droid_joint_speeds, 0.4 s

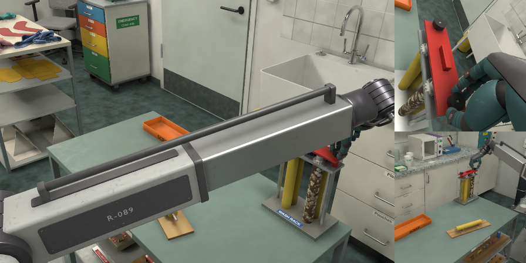R joints 2 100 305 34 -86 -68, 854 77 272, 1 0 -100, 39 92 0, 20, tips 16 30 121, 24 64 123, 5 64 122, -8 28 66, -17 30 58. Torso joints 687. Base. Camera 147 -568 818, 37 79 -49, 91 -41 2

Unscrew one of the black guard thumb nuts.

[0.00, 0.00, -0.006, -0.01, 0.02, 0.04, 0.78, 0.002, -0.034, 0.010, 0.003, 0.020, 0.004, 0.000, 0.021, 0.007, 0.000, 0.000, 0.003, 0.000, 0.000, 0.000, 0.000, 0.000, 0.000, 0.000]
